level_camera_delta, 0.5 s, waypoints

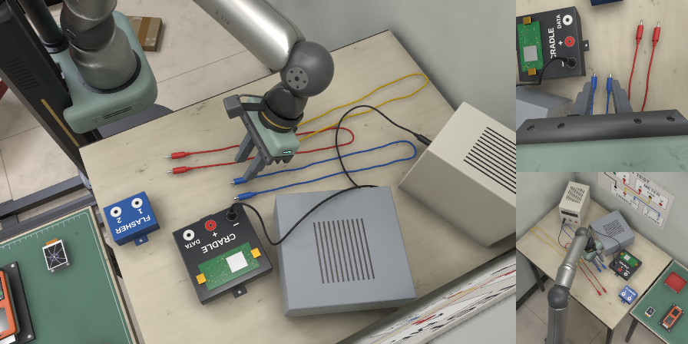R -13 674 333, -40 88 -25, -42 7 91, 29. Base. Camera 757, 1 90 43, 100 -1 0

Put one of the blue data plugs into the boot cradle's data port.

R549508504481492554500 B500500500
